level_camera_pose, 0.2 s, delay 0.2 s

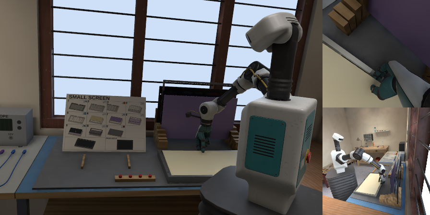R 261 564 1357, 10 81 -57, -14 58 80, 12, tips 15 33 124, 24 59 126, 6 61 126, -10 43 56, -22 41 51. Base. Camera 1433, 2 25 97, 100 -8 0
R565641589510581443486558580012t500500500i500500500m500500500r500500500l500500500 B500500500

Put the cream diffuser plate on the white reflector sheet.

R565642590508590457485544589025t500494501i500508499m500505499r500499505l500498505
